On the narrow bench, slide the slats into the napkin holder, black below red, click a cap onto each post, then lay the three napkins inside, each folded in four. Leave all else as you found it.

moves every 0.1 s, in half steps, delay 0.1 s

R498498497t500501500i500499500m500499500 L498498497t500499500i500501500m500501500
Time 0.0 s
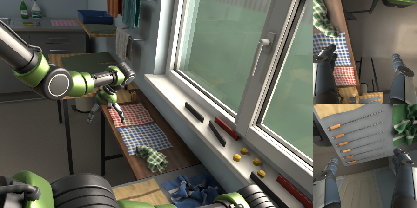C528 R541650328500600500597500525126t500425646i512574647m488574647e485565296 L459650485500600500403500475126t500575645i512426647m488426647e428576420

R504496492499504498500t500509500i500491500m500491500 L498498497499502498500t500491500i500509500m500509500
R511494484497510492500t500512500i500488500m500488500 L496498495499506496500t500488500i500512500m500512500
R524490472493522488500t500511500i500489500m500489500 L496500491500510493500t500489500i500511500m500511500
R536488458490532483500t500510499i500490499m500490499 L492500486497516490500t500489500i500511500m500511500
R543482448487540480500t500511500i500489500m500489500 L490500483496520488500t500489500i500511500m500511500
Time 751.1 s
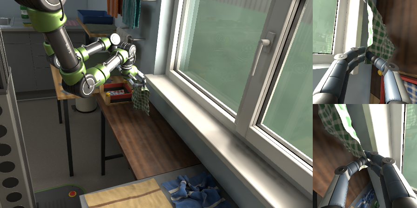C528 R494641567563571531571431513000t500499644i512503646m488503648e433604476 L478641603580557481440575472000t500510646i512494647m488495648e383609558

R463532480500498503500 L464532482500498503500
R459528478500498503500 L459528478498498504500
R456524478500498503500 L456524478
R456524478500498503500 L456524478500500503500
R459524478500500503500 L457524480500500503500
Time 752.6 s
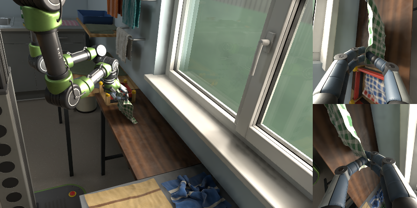C528 R471659556559575531575435514000t500499644i512503646m488503648e422609460 L455659593576562480435570470000t500510646i512494647m488495648e369611543

R460530480499500506500 L460530480498500504500
R460530480499500506500 L460530480498500504500
R460530480 L460530480498500504500
R462532479499500506500 L460530480499500506500
R460532480 L460530480499500506500
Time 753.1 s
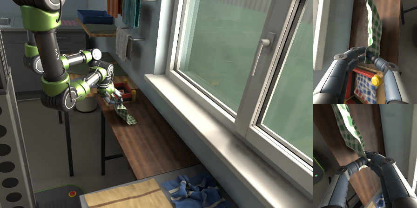C528 R464665553556577530577438515000t500499644i512503646m488503648e420610456 L447665589574564479433567469000t500510646i512494647m488495648e365610538

R464528482499500506500 L463528480499500506500
R467526482 L465526484498500504500
R471520484 L472520486498500504500
R477516490500498503500 L477516490
R484510492 L486510491
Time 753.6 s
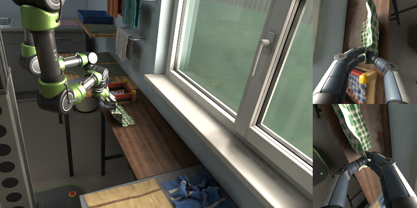C528 R457671550554579530579440515000t500499644i512503646m488503648e419611452 L440671586572566478431565468000t500510646i512494647m488495648e363610534

hold
hold
hold
hold
R508492501 L507492502
R516482505502502499500 L515484506500500497500
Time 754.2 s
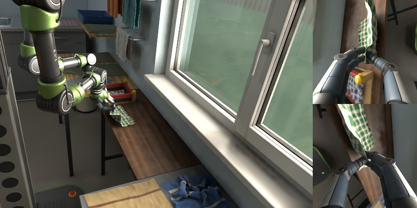C528 R455673549553579530579441516000t500499644i512503646m488503648e419611451 L438672585571566478430564468000t500510646i512494647m488495648e362610533

R530468513502502496500 L530472513502500496500
R540460517501502494500 L540464517504500495500
R548452521502500493500 L547458520502500493500
R551450522502500493500 L551454522502500493500
R551450522502502493500 L551454522502500493500
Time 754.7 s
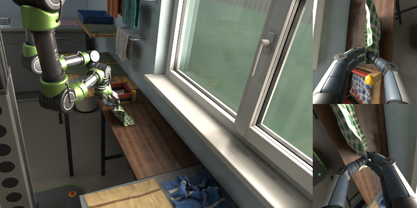C528 R462666552555578530578439515000t500499644i512503646m488503648e420610454 L445667588573565479432567469000t500510646i512494647m488495648e364610536

R551450522500502493500 L551454522502500493500
R551450522501502494500 L553456520502502493500
R553452520501500494500 L553456520502500493500
R554452522501500494500 L554458522504500495500
R554452522 L554458522504500495500
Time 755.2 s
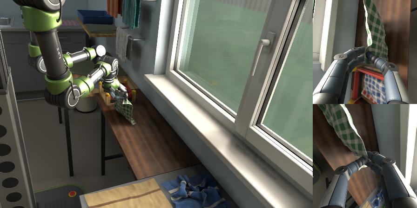C528 R472657557559575530575436514000t500499644i512503646m488503648e423609460 L455658593576562480435570470000t500510646i512494647m488495648e369611543

R554452522501500494500 L554458522
R554452522 L554458522501500494500
R556454521 L554460522501500494500
R556454521502500496500 L556462521502500493500
R558460521501500494500 L557464522504500495500
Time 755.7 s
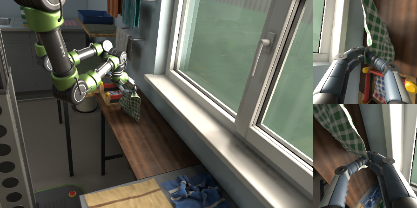C528 R483648562561573531574434513000t500499644i512503646m488503648e427607468 L466650598578560480437572471000t500510646i512494647m488495648e375611550

R557462522 L558468521504500495500
R557466522501500494500 L557470522
R552470519 L553474520502500496500
R544474515502500496500 L544480515502500496500
R533480510 L533484510
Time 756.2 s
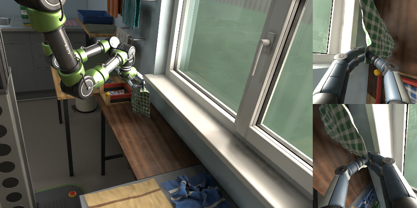C528 R494641566563571531572431513000t500499644i512503646m488503648e432605475 L478645603579558481439574472000t500510646i512494647m488495648e382609557

R519486506500500497500 L521488504
hold
hold
hold
L499498498
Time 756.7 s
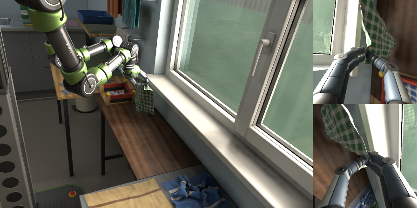C528 R498639568564571531571431513000t500499644i512503646m488503648e434603478 L481643604580557482440575473000t500510646i512494647m488495648e385609559

hold
hold
hold
hold
hold
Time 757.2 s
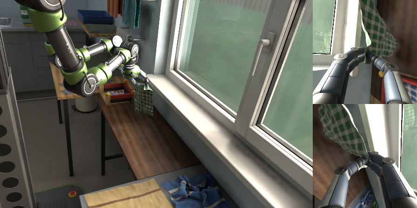C528 R498639568564571531571431513000t500499644i512503646m488503648e435603478 L481643604580557482440575473000t500510646i512494647m488495648e385609559

hold
hold
hold
hold
hold
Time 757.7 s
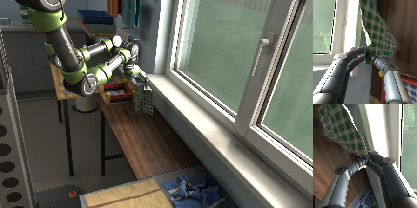C528 R498639568564571531571431513000t500499644i512503646m488503648e434603478 L481643604580557482440575473000t500510646i512494647m488495648e385609559

hold
hold
hold
hold
hold
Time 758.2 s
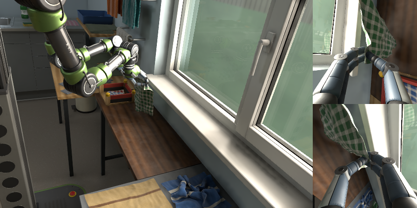C528 R498639568564571531571431513000t500499644i512503646m488503648e434603478 L481643604580557482440575473000t500510646i512494647m488495648e385609559

R495504496 L495504496
R491512494 L490510493
R481522492500498503500 L480520490498500501500
R473526488 L473526488
R466528485500498503500 L468528484500500503500
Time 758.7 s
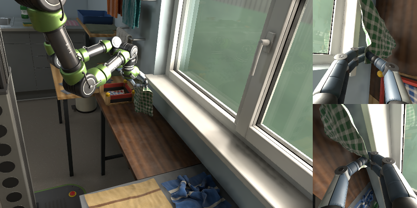C528 R496641567563571531571431513000t500499644i512503646m488503648e434604477 L480645603580557482440575472000t500510646i512494647m488495648e384609558

R461526482500500503500 L464526482500500503500
R460524480500500503500 L462522479500500503500
R460522480500500503500 L459522478
R460524480500500503500 L460522480500500503500
R461524482500500503500 L460524480498500504500
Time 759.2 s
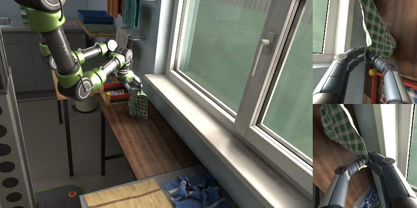C528 R489646564562572531572432514000t500499644i512503646m488503648e430606473 L473650600579558481439574472000t500510646i512494647m488495648e380610554

R461524482500500503500 L461524482
R463524480500500503500 L460526480498500504500
R463526480500500503500 L460526480
R463526480500500503500 L460526480498500504500
R464526482500500503500 L460526480
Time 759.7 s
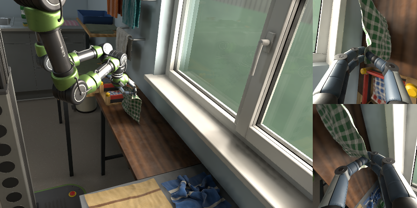C528 R482652561560574531574434514000t500499644i512503646m488503648e427607468 L465656597578560480437572471000t500510646i512494647m488495648e375611549

R464526482500500503500 L461526482498500504500
R464526482500500503500 L463526480
R464528482501498504500 L463526480498500504500
R464528482 L463526480498500504500
R464528482501500504500 L461526482499500506500
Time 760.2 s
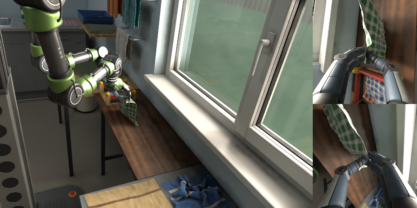C528 R475657558559575531575436514000t500499644i512503646m488503648e424609463 L458661593576561480435570470000t500510646i512494647m488495648e370611545

R464528482498500504500 L461528482
R464530482499500506500 L463528480499500506500
R464530482 L464528482
R464532482499500506500 L464528482498500504500
R464530482499500506500 L464528482498500504500
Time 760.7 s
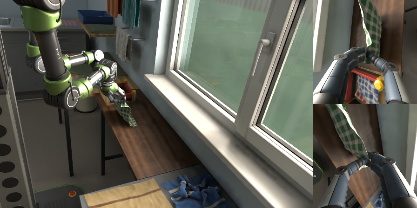C528 R468663554556577530577438514000t500499644i512503646m488503648e422610459 L450667590574564479433568469000t500510646i512494647m488495648e367611541

R464530482 L464526482498500504500
R467528482499500506500 L464526482499500506500
R470526483 L468522484498500504500
R475520486 L472518486498500504500
R480516490500500503500 L479514488
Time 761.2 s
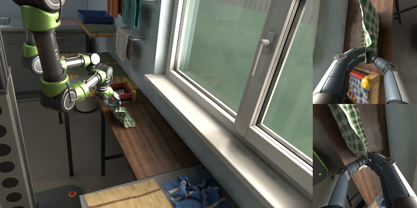C528 R462669551554579529579440515000t500499644i512503646m488503648e420610455 L444672587573565478431566468000t500510646i512494647m488495648e364610537

R485510494 L487510492500500503500
hold
hold
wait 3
R504502499501498502500 L503500500500500503500
R508506501500498503500 L507504502499498506500
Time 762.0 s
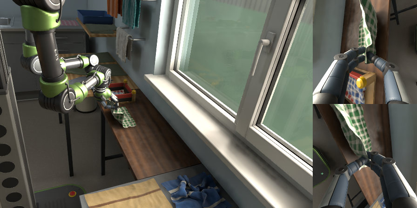C528 R459671551553580529580441515000t500499644i512503646m488503648e420610454 L442674586572566478430564468000t500510646i512494647m488495648e364610536

R516512505501498504500 L515508506499498508500
R520516510500498507500 L520512510498498511500
R524520512502498509500 L524514512498498514500
R527520512501498512500 L527514512499496516500
R527522512501498512500 L526516511498496517500
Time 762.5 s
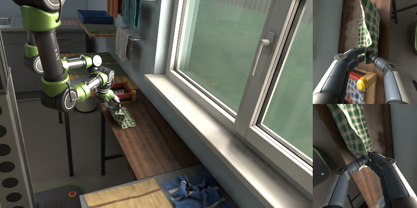C528 R462673552550581530581444516000t500499644i512503646m488503648e421610457 L445676587568570478427560467000t500510646i512494647m488495648e366611540

R527520512501498512500 L526514511498496517500
R526520511502498509500 L527516512498496517500
R527520510500498510500 L527516512499496518500
R527522512501498512500 L527518512499496518500
R527522512502498513500 L526518511500498520500
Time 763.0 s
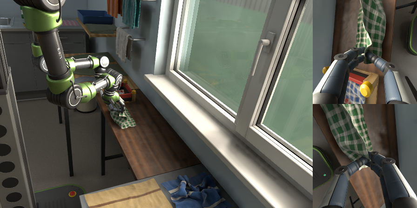C528 R468678555544584531585450516000t500499644i512503646m488503648e424609462 L450680590560577478422551464000t500510646i512494647m488496648e372611547

R527522512502500513500 L526518511500498520500
R526522511504500515500 L527516510501496522500
R526522511504500515500 L526518508500496523500
R524524509504500515500 L524520509501496522500
R522526509502500513500 L524522509501496522500
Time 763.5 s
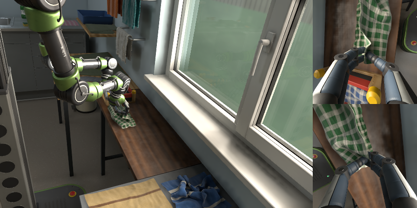C528 R473683558535588532589458516000t500499644i512504646m488503648e429607468 L455684593549585479416539462000t500510646i512494647m488496648e380610554

R520528507502500513500 L522522509501496522500
R518530507504500512500m500473483 L519524506501496522500
R516530505503500510500 L516526505501498522500
R515530504503500510500 L515526504503498520500
R514526505502500509500 L514522505502498519500
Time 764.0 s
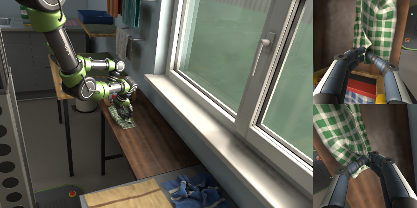C528 R477689560527590534593466515000t500499644i512504646m488503648e435605474 L459689595536591481412526460000t500510646i512494647m488496648e390608560

R510522503503500508500 L510518503501498514500
R507516502502500506500 L508512501501498512500
L504508499
R502504499
hold
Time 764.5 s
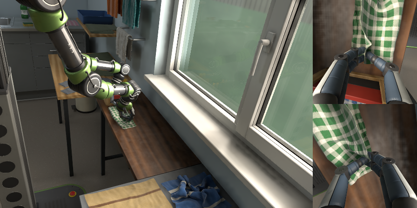C528 R479693561523591535594471515000t500499644i512504646m488503648e439602478 L461693596527594482411518459000t500510646i512494647m488496648e397605565

hold
hold
R496492495497502500500 L496492498499502496500
R492482493493502500500 L492486496498502491500
R487472492487502500500 L485476494498502484500
R481462492483502500500 L480468490499502478500
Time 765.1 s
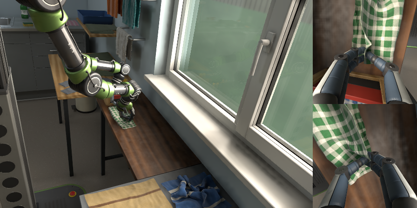C528 R479693560523591534595471515000t500499644i512504646m488503648e439602478 L461692596528594482411519459000t500510646i512494647m488496648e396605564

R480456490478502501500 L477464490498504474500
R479454488477502502500 L476462488497504472500
R475456486477502502500 L473464488497506472500
R472460486474502502500 L470466487497506472500
R468464484474502502500 L466468485498506471500
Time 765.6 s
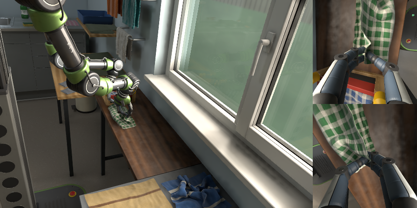C528 R475685558523595521595474517000t500499644i512504646m488503648e437602479 L457686594543588479414532461000t500510646i512494647m488496648e385609558

R465466484474502502500 L465470484498506471500
R462468483475500504500 L463472480498506471500
R462470483477500502500 L463474480500506473500
R461470482480498503500 L463476480502504476500
R462474479481498502500 L463476480503504478500
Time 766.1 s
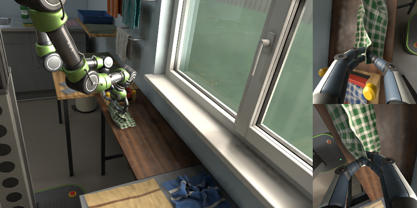C528 R469679555521598504595478521000t500499644i512504646m488503648e435602481 L451680591558578476420548464000t500510646i512494648m488496648e374611549

R463476480484498502500 L464478482504504479500
R465478484486498501500 L467480482504504482500
R471482484488500501500 L472484486504502485500
R476486488491500502500 L482486489502502489500
L487492492
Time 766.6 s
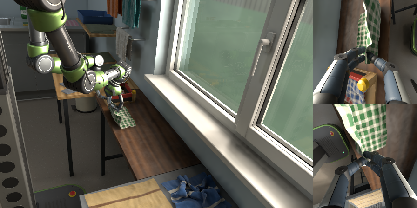C528 R462674552520598494595482524000t500499644i512504646m488503648e433602482 L444676588567570476426559467000t500510646i512494648m488496648e367611541

R494494495496500501500 L494494495502500496500
hold
hold
L499498498500500500500
hold
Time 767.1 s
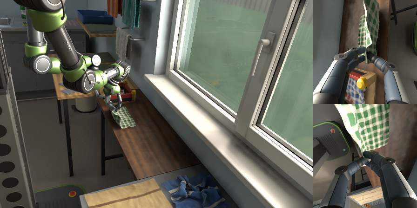C528 R460673551520598491595483525000t500499644i512504646m488503648e433602482 L443675587569568477428562467000t500510646i512494648m488496648e365610538

hold
R503502500502500499500 L504502499500500503500
R507506502 L508506501499498506500
R515512506503500498500 L516510505499498508500
R522516509 L522512506498498511500
R526518511502500496500 L527514510498498514500
R527518512502502496500 L527516510498496517500
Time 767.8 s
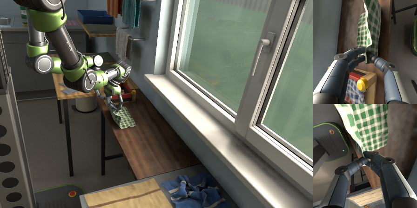C528 R462675552521597492595482524000t500499644i512504646m488503648e433601483 L445676588567571477426559466000t500510646i512494648m488496648e367611541

R527518512 L528516511498496517500
R526520511505502496500 L526518511498496517500
R526520511 L527516510498496517500
R526520511506502495500 L527518510499496518500
R527520510505502496500 L527516510502496519500
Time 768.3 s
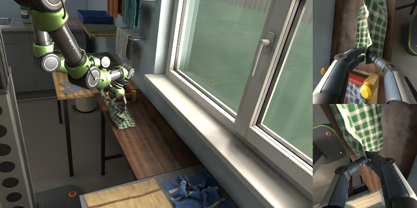C528 R467679555523597493595479523000t500499644i512504646m488503648e436599487 L450680591559577477421549463000t500510646i512494648m488496648e373611548

R527522510508502497500 L527518510502496519500
R526522511508502497500 L526520511500496520500
R522524509508502497500 L526520511500496520500
R522524509506502495500 L524522509501496522500
R520526507506502495500 L523524508503498520500
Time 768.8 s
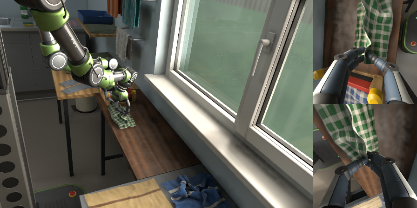C528 R473683558525597497595476521000t500499644i512504646m488503648e439597490 L456684593549584478416539461000t500510646i512494648m488496648e381610555

R518530507506504495500 L519526506503498520500
R516532505506504495500 L519526506503498520500
R514530505506504495500 L516524505502496519500
R512526503506502495500 L515524504500498517500
R508522501506502495500 L511520502501498514500
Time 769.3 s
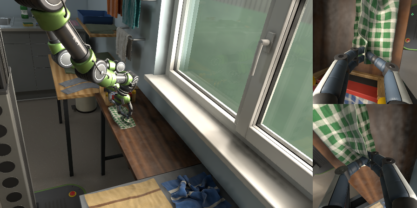C528 R476689560528596500595473518000t500499644i512504646m488503648e442594493 L460690595537591480412527460000t500510646i512494647m488496648e390607561

R507516500 L508514501
L504508499502498506500
hold
R499500498 L500498497501500502500
hold
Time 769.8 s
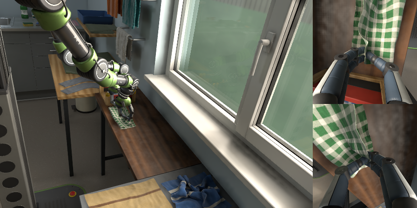C528 R478693560529596502594471516000t500499644i512504646m488503648e443593494 L461693596531593481411521459000t500510646i512494647m488496648e396606564

L499498498
hold
Rt500527481
R500498497502500499500t500517488i500486491m500483489 Lt500476486i500518489m500518489
Rt500496498i500503498m500502496 L502498499502500499500t500495495i500500496m500499496
R503498498502498496500t500481502i500515500m500515499 L504496499502500496500t500509499i500488499m500486499
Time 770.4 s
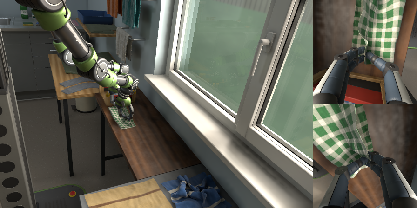C528 R478693560530595503594470516000t500499643i512504646m488503647e443593494 L461693596531593481411521459000t500510646i512494647m488495647e396605565

R506496498504496495500t500478503i500517501m500518500 L504496499504500495500t500512501i500486500m500484500
R506496498504496495500t500478504i500516502m500518501 L506496501504500495500t500513502i500486501m500485501
R506496498505496494500t500491501i500507501m500508500 L506496501504500495500t500506501i500493501m500493501
R506496498505496494500t500499500i500501500m500501500 L506498501504500495500i500498500m500498500
R506498498505496494500 L506498501502500493500
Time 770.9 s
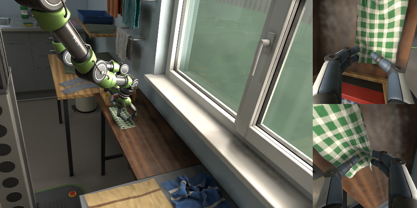C528 R479693561533594506593467517028t500476646i512521647m488522646e442594493 L462693596533593483412524460026t500522646i512479647m488479647e395606564

R506498498504496495500 L504498499502500493500t500499500m500501500
R504496499504498495500i500499500 L504498499504500495500
R504496499502498496500t500501500 L504498499504500495500
R503498498502498496500
R504498499503496498500 L506496501504500495500
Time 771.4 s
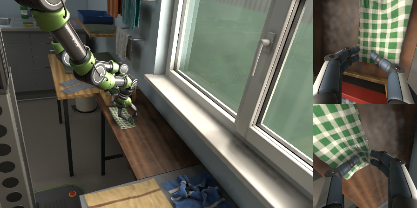C528 R481692561536593508591463519024t500478645i512520646m488520646e441596490 L464693597537592484413528460024t500521646i512480646m488480647e394606563

R507498500505496496500 L508496501505500494500
R513498500507494492500 L512496503506500491500
R517498500508492491500 L516498505509498488500
R520498500509490488500 L518498507509498486500
R523496500509490488500 L520496507509498486500
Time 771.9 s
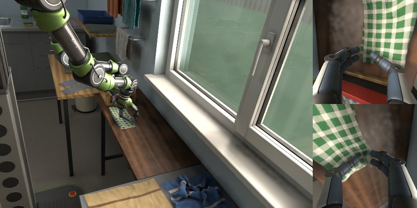C528 R483692561539591513589459521024t500479645i512520646m488520646e440597489 L466693598542590488415534461024t500521646i512480646m488480647e393607562

R523496500509490488500 L520496507509500486500
R523494500510490490500 L520494507508500487500
R523492500510490490500 L518492507509498488500
R521488502510490490500 L518490507507498490500
R517486500508492491500 L515484504507498492500
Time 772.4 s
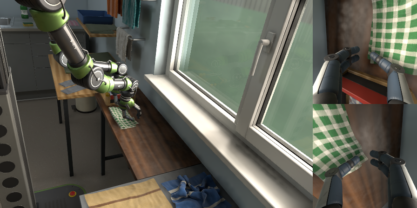C528 R488691562544587522584452524024t500479645i512520646m488520646e440599486 L470692600550586493418544463024t500521646i512480646m488480647e392607561

R514482499507494492500 L514480505505500494500
R512478499 L510476503504500495500
R509476498505498496500 L507476502502500496500
R507476500505498496500 L506476501502500496500
R506478498 L506478501502500496500
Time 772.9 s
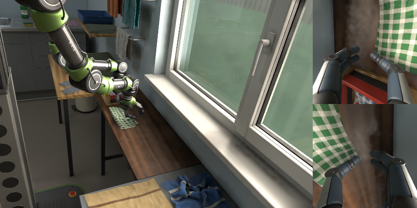C528 R491688563547584527581447525024t500479645i512520646m488520646e439600482 L473688601553585496420548464024t500521646i512480646m488480647e391608560

R504480499 L504482499
R504486499503500498500 L503486498
R502492499 L502490499
R500496497502500499500
hold
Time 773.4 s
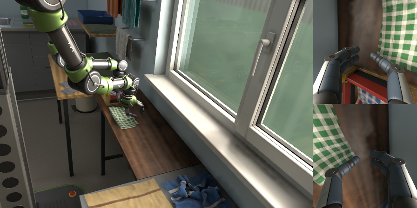C528 R492685563548583529580446524024t500479645i512520646m488520646e438601480 L474685601554584496421550464024t500521646i512480646m488480647e390608560

L499498498
R499498498
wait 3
R496500495 L495502496
R494504492500500503500 L491504494501498502500
R490508487 L484508492502496503500
R486512485499500506500 L477512490506496505500
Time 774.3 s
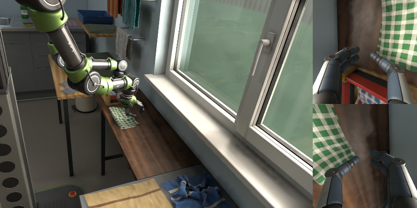C528 R491685563547583529581446524024t500479645i512520646m488520646e437602480 L473686601554584497421549464024t500521646i512480646m488480647e390608559

R484516482499500506500 L474516489506496505500
R484520482499500506500 L474518489505496506500
R486524485498500504500 L478522491504496505500
R490526490 L484524492504498505500
R494526492500500503500 L489528496
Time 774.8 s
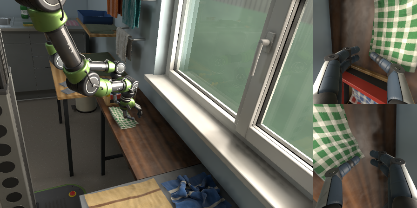C528 R489689560544585528582449525024t500479645i512520646m488520646e437602479 L469690600551586501420548463024t500521646i512480646m488480647e387609557

R496526495 L495526496
R498522497 L498522497
R498518497 L499516498
L499510498
R496504495500502500500 L500504497
